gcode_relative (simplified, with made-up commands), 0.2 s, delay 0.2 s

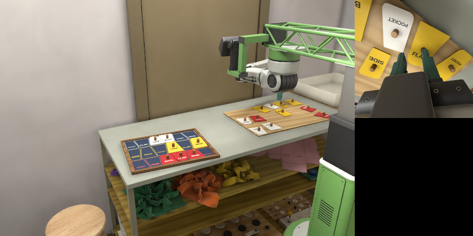R 726 -380 68, 0 0 -100, 67 -75 0, 33. Base. Camera -736 1030 762, 84 -38 -39, -42 -91 -3

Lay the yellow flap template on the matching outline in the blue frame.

G91 G1 X1.6 Y-3.0 Z-1.7
